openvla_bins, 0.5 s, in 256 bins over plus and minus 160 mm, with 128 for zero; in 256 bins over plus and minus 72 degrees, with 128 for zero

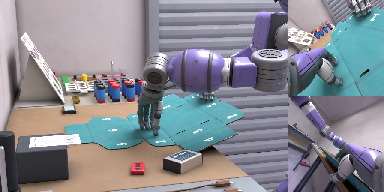R 224 24 1429, -15 81 -57, -15 -58 -80, 51, tips 14 14 125, 21 79 126, 4 79 125, -12 80 122. L 28 97 1269, 1 98 21, 23 20 -95, 45, tips 15 -17 124, 21 -77 125, 4 -77 125, -12 -77 122. Base. Camera 1197, -1 -98 -21

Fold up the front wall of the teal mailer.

129 137 130 128 131 129 134 128 128 128 128 128 128 128 128 128 128 128 128 131 121 129 128 128 128 122 128 128 128 128 128 128 128 128 128 128 128 128 128 128 128
